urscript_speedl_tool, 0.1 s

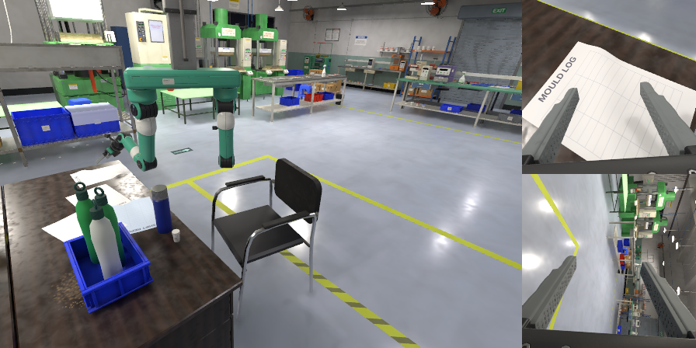R -218 532 1854, -10 22 97, 11 -97 23, 80. L -948 670 1530, -75 64 17, 22 0 98, 77. Base. Camera 1474, 2 43 90, 100 -4 0

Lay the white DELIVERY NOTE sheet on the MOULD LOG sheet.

speedl(in_tool([0.000, 0.000, 0.000, 0.00, 0.00, 0.00]), a=5) # right
rq_move(0) # right
speedl(in_tool([0.035, -0.002, -0.179, -0.02, 0.02, 0.01]), a=5) # left
rq_move(4) # left
set_base([0.000, 0.000, 0.00])
